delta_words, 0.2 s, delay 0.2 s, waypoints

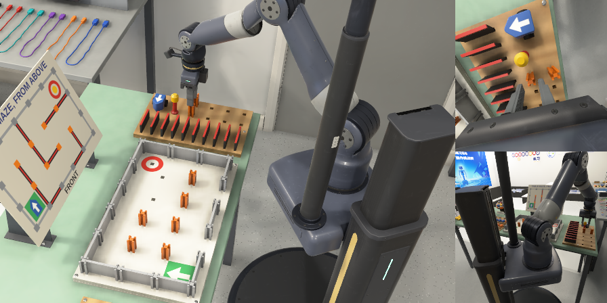R -38 1098 1408, 0 100 0, 21 0 98, 31. Base. Camera 1168, 5 68 73, 100 -7 0

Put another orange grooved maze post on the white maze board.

R down 27 near 2 tipaway 0 B500500500
